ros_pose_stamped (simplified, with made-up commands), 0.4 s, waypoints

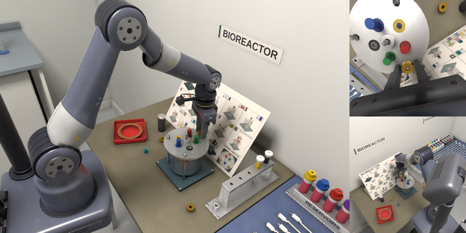R 537 53 156, -1 0 -100, 13 99 0, 32. Base. Camera 132 -557 772, 35 72 -60, 91 -42 2
pose: {position: {x: 0.5374, y: 0.0526, z: 0.1559}, orientation: {x: -0.066, y: -0.998, z: 0.000, w: 0.004}}
gripper: {position: 0.0323}
base: {forward: 0.0000, left: 0.0000, turn_left: 0.000}

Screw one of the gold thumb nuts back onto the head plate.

pose: {position: {x: 0.5366, y: 0.0526, z: 0.1552}, orientation: {x: -0.066, y: -0.998, z: 0.000, w: 0.004}}
gripper: {position: 0.0003}
